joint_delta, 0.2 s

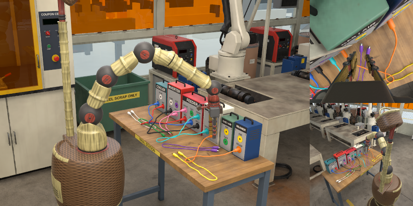R joints 27 24 22 77 6 52 0, 645 -283 103, 11 4 -99, -50 -86 -9, 29. Torso joints 173. Base. Camera -619 -1742 958, 49 81 -34, 86 -51 1

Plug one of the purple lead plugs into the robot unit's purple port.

R493524523504501443537497 B500500500
